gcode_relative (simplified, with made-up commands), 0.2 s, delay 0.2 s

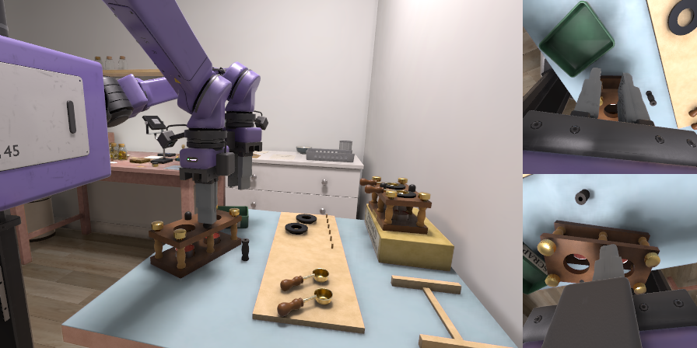R 382 53 87, 0 0 -100, -14 -99 0, 0. L 409 197 117, 0 0 -100, 80 -61 0, 25. Base. Camera 535 -414 263, -12 97 -20, 99 13 2

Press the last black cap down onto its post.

G4 P0
